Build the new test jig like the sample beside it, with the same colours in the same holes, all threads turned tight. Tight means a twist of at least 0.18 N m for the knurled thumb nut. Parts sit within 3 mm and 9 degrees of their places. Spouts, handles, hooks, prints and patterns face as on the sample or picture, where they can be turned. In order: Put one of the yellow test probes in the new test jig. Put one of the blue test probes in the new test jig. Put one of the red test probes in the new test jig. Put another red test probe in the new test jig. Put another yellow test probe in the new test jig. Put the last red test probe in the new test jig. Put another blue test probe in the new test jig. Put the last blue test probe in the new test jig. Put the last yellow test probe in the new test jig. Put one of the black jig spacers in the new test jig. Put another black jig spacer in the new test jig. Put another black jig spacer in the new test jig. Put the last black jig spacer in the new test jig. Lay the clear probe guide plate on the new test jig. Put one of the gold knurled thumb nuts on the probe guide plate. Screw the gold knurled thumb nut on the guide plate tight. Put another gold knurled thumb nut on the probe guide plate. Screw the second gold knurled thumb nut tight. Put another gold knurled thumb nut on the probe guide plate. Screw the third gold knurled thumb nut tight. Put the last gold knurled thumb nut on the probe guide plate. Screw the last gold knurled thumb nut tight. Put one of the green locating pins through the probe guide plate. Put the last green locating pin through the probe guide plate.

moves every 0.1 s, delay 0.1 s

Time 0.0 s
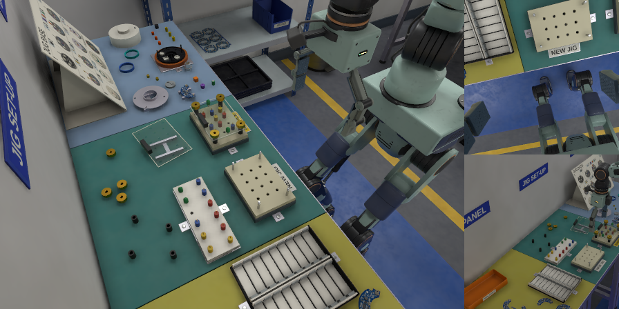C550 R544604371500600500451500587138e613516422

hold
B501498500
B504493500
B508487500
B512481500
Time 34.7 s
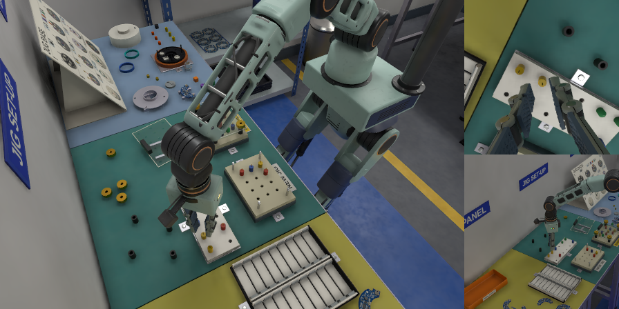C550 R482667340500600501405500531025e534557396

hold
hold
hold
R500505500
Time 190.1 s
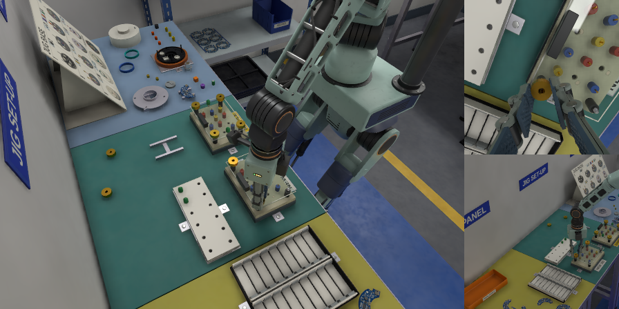C550 R517665358500600500546500589025e563534402

R499500499501554500500
R499500499501554500500
R499500499501555500500
R499500499501555500500e518508485
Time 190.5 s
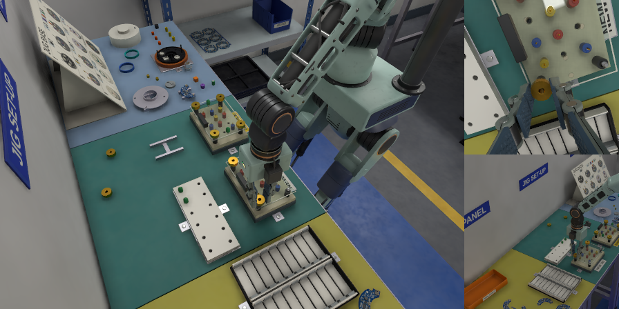C550 R517665358500600499596500527025e569536397

R499500499501554500500
R499500499501554500500
R499500499501554500500
R499499499500551500500
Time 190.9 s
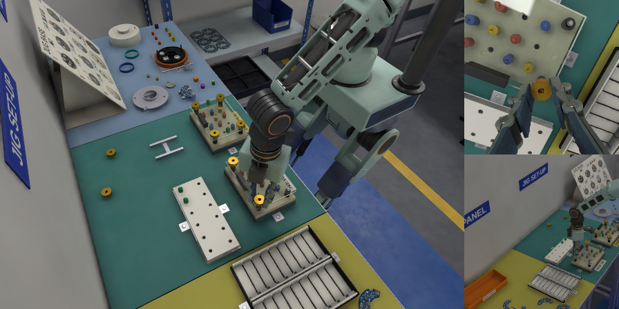C550 R517665358500600500586500449025e576539392

R499499499500532500500
hold
hold
hold
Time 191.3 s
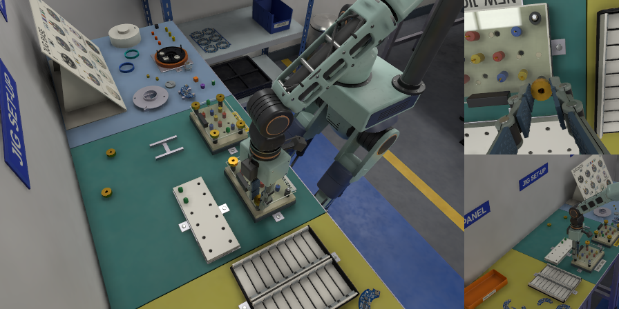C550 R517665358500600500560500420025e580542389

R499499499500499500511
hold
R500500500
R501501501500500500500
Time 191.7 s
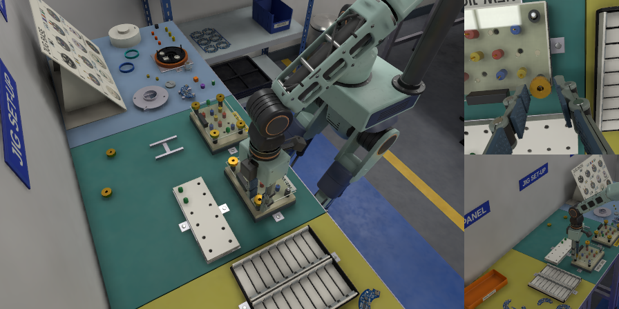C550 R516664358500600500560500420036e579542389

R501501501500488500500
R501501501500466500500
R500500501500451500500
R500500500500447500500
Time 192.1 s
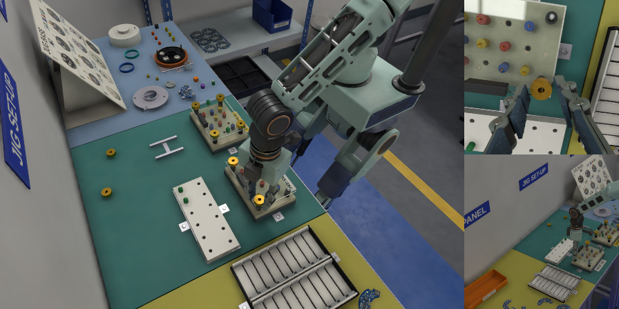C550 R516665358500600500583500444036e578540390

R501500500500446500500
R500500500500446500500
R500500501500446500500
R500500500500446499500
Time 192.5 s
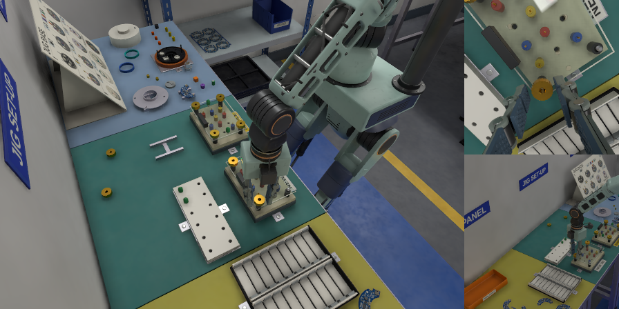C550 R516665358500600500598500521036e571537395

R501500500500446499500
R500500500499446500500
R500500500499446500500
R500499500500446500500
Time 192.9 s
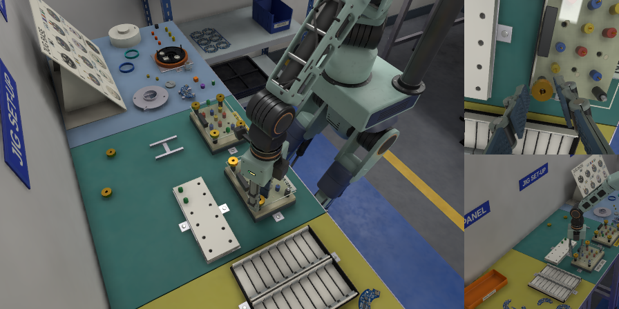C550 R517665358500600500552500586036e565534400

R500500500500446500500
R500500500500447500500
R500500500500447500500
R500500500500446500500
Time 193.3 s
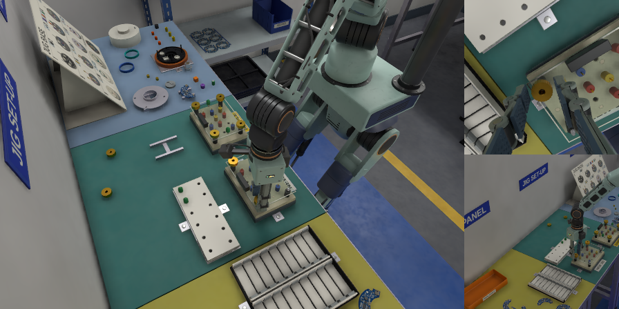C550 R516665358499600500474500596036e559533405

R500500500500446499500e489500508
R500500500500446499500
R500500500500446500500
R500500501500446500500
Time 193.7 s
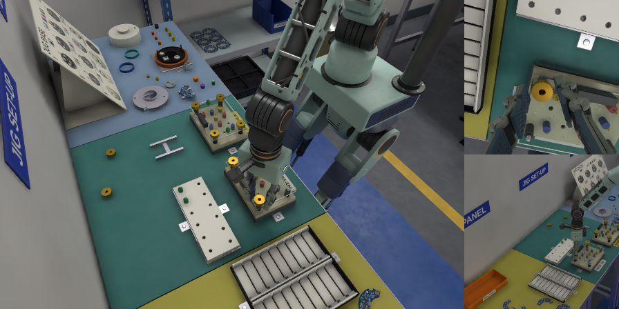C550 R516665358500600500412500547036e554533409

R500500500500446500500
R500500500499446500500
R500500500499446500500
R500500500500447500500
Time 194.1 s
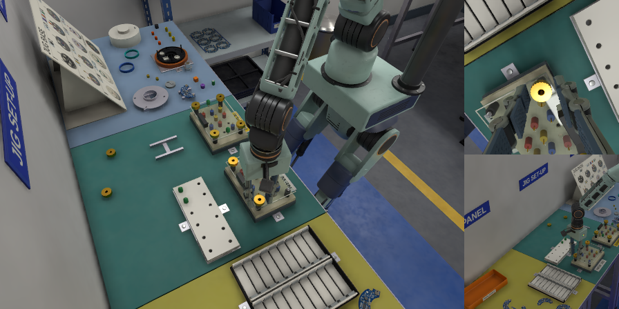C550 R516665359500600500405500469036e548533413

R500500500500446500500
R500500500500446500500
R500500500500446500500
R500500500500446500500
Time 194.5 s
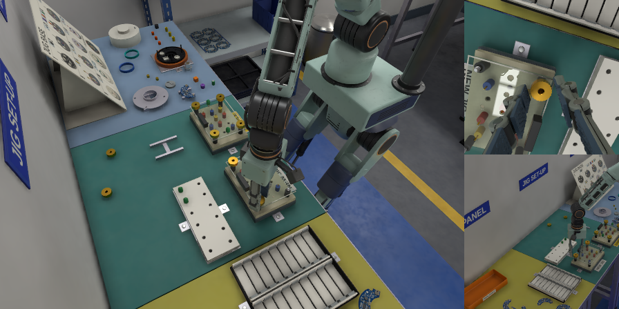C550 R516665359500600500457500410036e542535417

R500500500499446500500
R500500500499446500500
R500500500500446500500
R500500500500446500500
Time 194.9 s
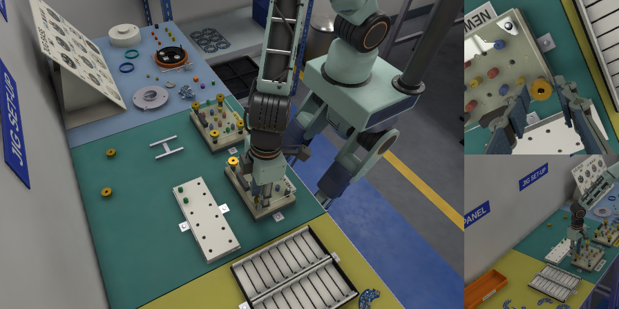C550 R516665359500600500536500407036e535537422

R500500500499446500500
R500500501499446500500
R500500500500458500464
R500500500500479500500
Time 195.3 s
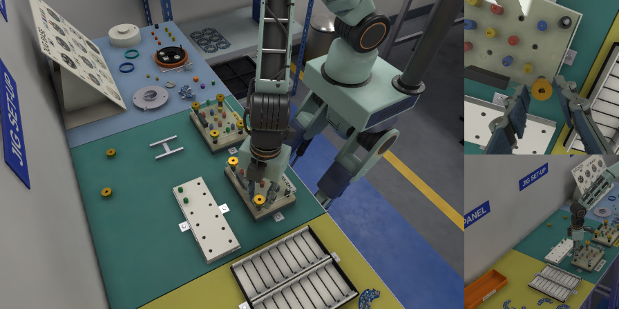C550 R516665359500600500592500460036e528540427

hold
hold
hold
hold
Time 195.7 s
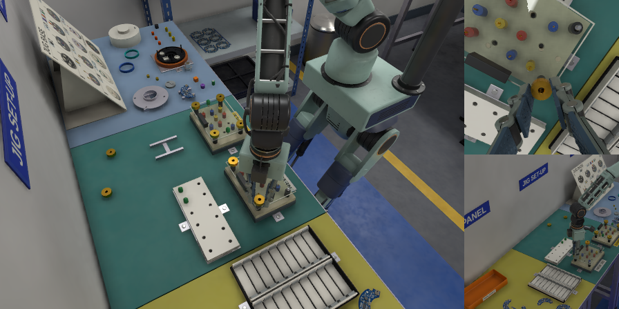C550 R516665359500600500595500470025e527541428

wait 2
R499500500500523500500
R499500500500545500500
R499500500501554500500
R499500500501554500500
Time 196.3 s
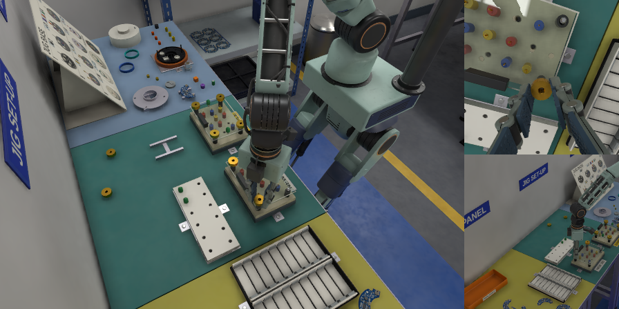C550 R516665359500600500580500441025e529540426

R499500500500554500500
R499500499500554500500
R499500499500554500500
R499500499500554500500
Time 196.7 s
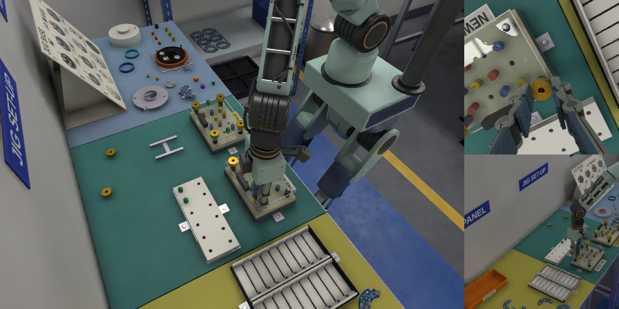C550 R516665359500600500512500401025e536536421

R499500499500554500500
R499500499501554500500
R499500499501554500500
R499500499501555500500
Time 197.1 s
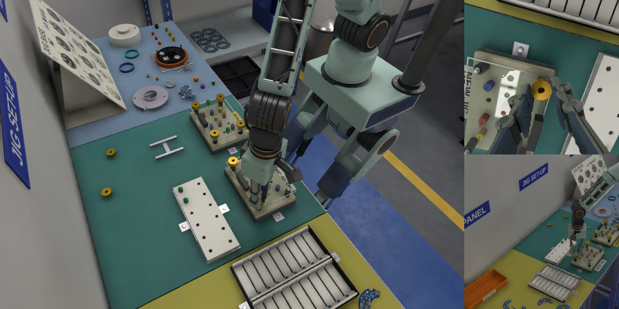C550 R516665359500600500437500422025e542534417

R499500499501555499500
R499500499501554499500
R499500499500554500500
R500500499500554500500
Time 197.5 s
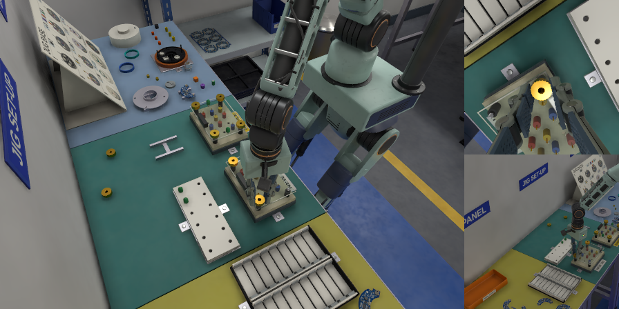C550 R516665359500600500400500493025e548533413

R500500499500554500500
R499500499500554500500
R499500499500554499500
R499500499500553499500
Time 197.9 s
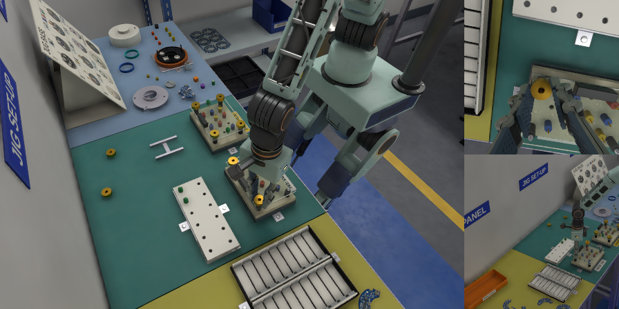C550 R517665359499600500426500568025e554533409

R499500499500554500500
R500500499500555500500
R499500499500554500500
R499500499500554500500
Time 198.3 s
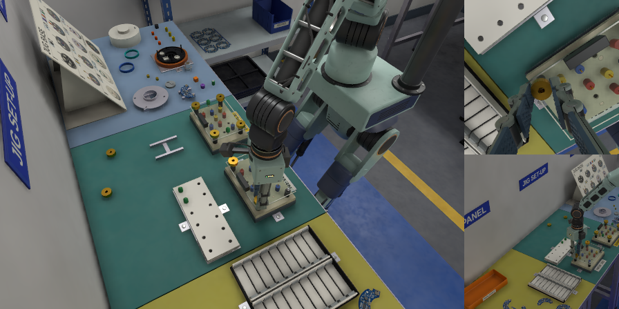C550 R517665359500600500498500600025e560533405

R499500499500554500500
R499500499501554500500
R499500499501554500500
R499500499501555500500
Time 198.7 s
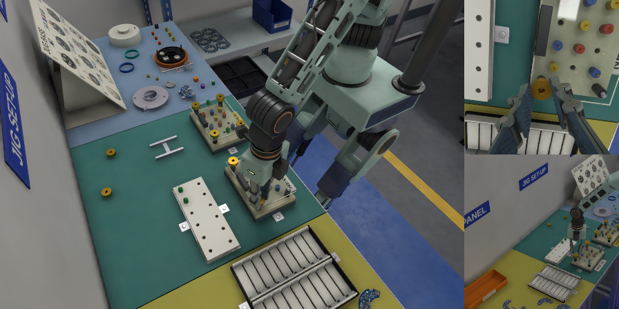C550 R517665358500600499571500571025e565535400

R499500499501555500500
R499500499501554500500
R499500499501554500500
R499500499501554500500
